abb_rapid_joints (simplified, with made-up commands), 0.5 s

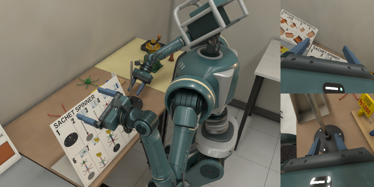R joints 63 68 -90 117 -74 30 -49, 399 -143 73, 20 74 -64, 97 -26 0, 47. L joints -8 39 70 141 -96 74 15, 338 416 404, 98 -16 -7, -13 -95 29, 110. Torso joints 371. Base. Camera -59 1084 1004, 26 -77 -58, -93 -36 5
T_ROB_R: MoveAbsJ [62.9,68.1,-90.2,116.9,-74.1,30.0,-48.5], v10, fine, tool0;
T_ROB_R: g_MoveTo 47.3;
T_ROB_L: MoveAbsJ [-7.6,39.1,70.5,141.0,-95.9,74.2,15.2], v10, fine, tool0;
T_ROB_L: g_MoveTo 110.0;
Set_torso [370.7];
Set_base [0.0,0.0,0.0];

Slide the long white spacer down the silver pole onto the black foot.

T_ROB_R: MoveAbsJ [68.0,74.4,-88.0,112.9,-71.2,29.4,-41.3], v300, fine, tool0;
T_ROB_R: g_MoveTo 44.3;
Set_base [-0.1,0.0,0.0];
